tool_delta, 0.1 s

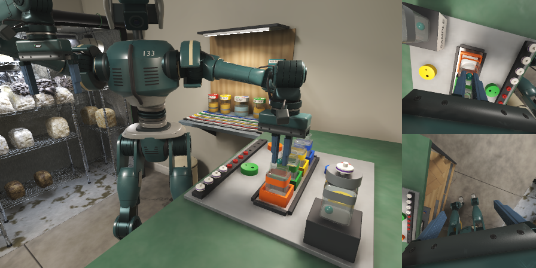R -389 74 595, 0 100 0, -100 0 5, 110. L 193 257 511, -1 100 -1, -81 0 59, 15. Base. Camera 390, -1 34 94, 100 3 0

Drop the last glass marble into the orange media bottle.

R500500500 L500500501500500500512 B500500500
